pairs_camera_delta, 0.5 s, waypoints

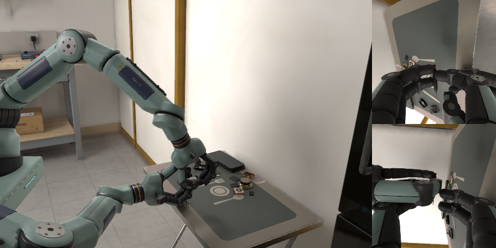R 15 190 1139, 89 -15 44, -1 94 34, 20, tips 0 -22 159, 15 20 160, -15 20 160. L 58 194 1126, 39 77 50, -80 56 -23, 0, tips 0 13 159, 15 -9 160, -15 -10 160. Camera 668, 2 -94 -34

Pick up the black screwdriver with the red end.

R: position x=+28 y=-5 z=+14 rotation rx=-0.1 ry=-0.1 rz=+0.2 grip=+1 thumb thumb_x=+0 thumb_y=+0 thumb_z=+0 index index_x=+0 index_y=+1 index_z=+0 middle middle_x=+0 middle_y=+1 middle_z=+0 | L: position x=+0 y=+0 z=-1 rotation rx=+0.1 ry=+0.0 rz=+0.1 grip=-1 thumb thumb_x=+0 thumb_y=-10 thumb_z=-7 index index_x=+0 index_y=+9 index_z=-5 middle middle_x=+0 middle_y=+9 middle_z=-5
